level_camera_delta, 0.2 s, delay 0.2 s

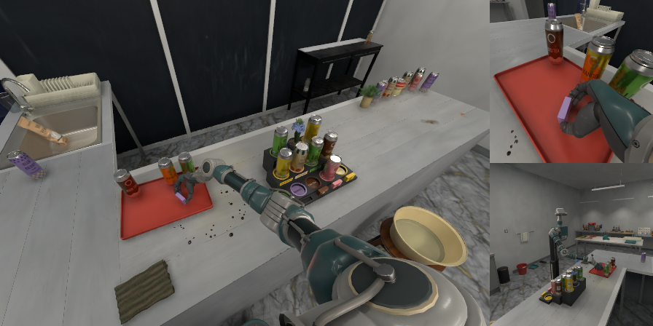R -268 683 457, -32 86 -39, -77 0 64, 44, tips 15 15 124, 24 75 125, 7 73 126, -10 42 56, -22 42 51. Base. Head -28 46. Camera 716, 0 72 69, 100 0 0

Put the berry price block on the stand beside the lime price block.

R501500502493504506485t501515498i500492499m500492498r500499501l500500500 B500500500 E499500
